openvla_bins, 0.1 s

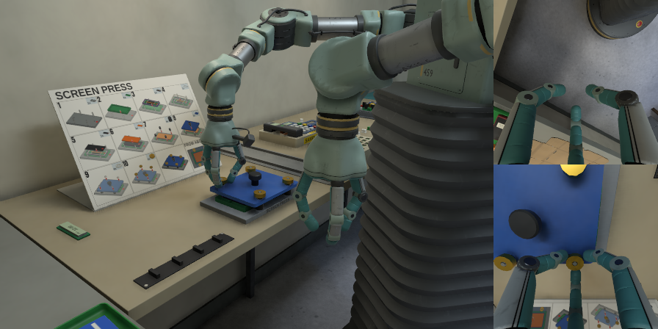R -63 35 1003, -1 94 33, -95 10 -31, 29, tips 0 -22 147, 19 11 147, -20 11 146. L 129 97 641, 0 94 33, 90 -15 42, 36, tips 0 26 146, 23 -13 147, -23 -13 147. Base. Camera 1229, 0 -94 -34

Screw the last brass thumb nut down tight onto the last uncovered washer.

128 128 128 128 128 128 18 128 127 128 127 127 128 129 127 128 128 128 128 128 128 128 66 128 128 128 128 128 128 128 128 128 128 128 128
